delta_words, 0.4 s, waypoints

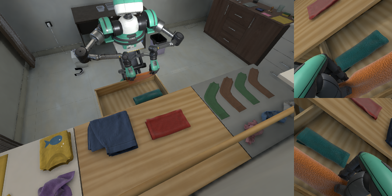R -115 875 889, -3 96 29, 40 28 -87, 8, tips 16 26 125, 21 50 125, 3 48 126, -13 48 122, -28 49 109. L 44 875 957, -20 96 21, -39 -28 88, 7, tips 16 -26 125, 21 -48 125, 3 -48 126, -12 -47 122, -28 -49 109. Base. Camera 1738, 1 80 61, 100 -1 0

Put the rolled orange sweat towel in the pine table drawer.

R right 2 down 114 near 2 tipnear 2 tipright 1 close 8t503539484i498479490m502488493r500500500l500500500 L right 3 down 115 near 2 tipnear 2 ccw 1 tipright 1 close 7t503461484i498520490m503511494r500500500l500501500 B500500500
